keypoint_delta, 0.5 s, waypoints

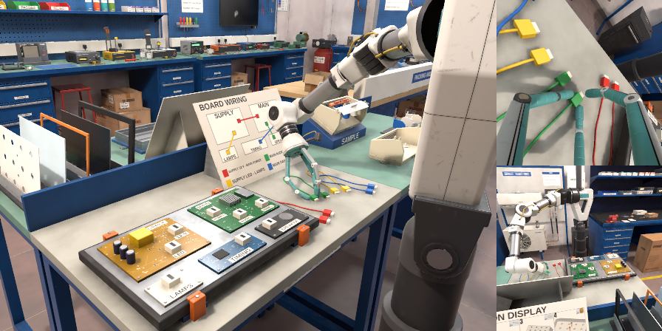R 212 510 1061, 33 71 -63, -60 -36 -72, 24, tips 0 -18 199, 16 9 199, -16 9 199. Base. Camera 1377, 1 37 93, 100 -2 0

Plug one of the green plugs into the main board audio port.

R500502499490493488511505513t500524491i468482485m531481486 B500500500
